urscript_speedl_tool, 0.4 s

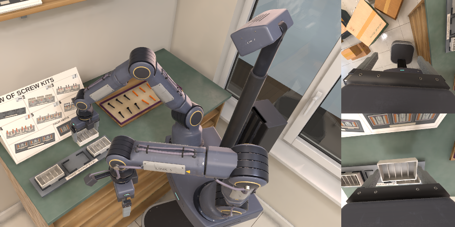R -257 1037 839, -6 100 2, 70 3 71, 100. L -46 816 427, 0 100 0, -35 0 94, 110. Base. Camera 1135, 9 71 70, 99 -13 0

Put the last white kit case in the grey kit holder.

speedl(in_tool([-0.112, -0.178, 0.036, 0.01, 0.03, 0.00]), a=5) # right
rq_move(46) # right
speedl(in_tool([0.000, -0.001, 0.000, 0.00, 0.00, 0.00]), a=5) # left
rq_move(0) # left
set_base([0.000, 0.000, 0.000])
